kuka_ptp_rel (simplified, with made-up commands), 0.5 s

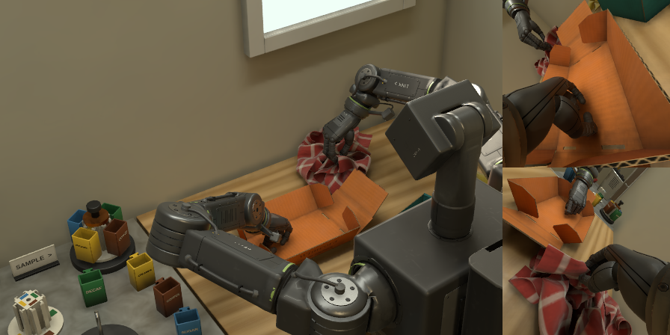R joints 96 32 -119 41 -28 71 94, 638 -252 71, 0 1 -100, 16 99 1, 0, tips 15 39 102, 20 49 105, 5 44 102, -8 36 47, -18 35 43. L joints 98 26 -122 92 109 -25 -17, 525 10 -4, 1 -1 -100, -33 94 -1, 9, tips 14 -24 87, 15 -55 88, 5 -36 61, -8 -34 54, -18 -33 49. Torso joints 623. Base. Camera -640 782 1186, 70 -43 -57, -55 -83 -5

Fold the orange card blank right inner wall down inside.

R: PTP_REL {A1 -4.01, A2 -10.39, A3 -14.36, A4 -22.35, A5 16.88, A6 8.77, A7 -5.88}
L: PTP_REL {A1 -0.01, A2 -0.17, A3 -0.35, A4 -0.09, A5 0.16, A6 0.36, A7 -0.11}
L: GRIP(16.5)
SET_torso({t1 1.9})
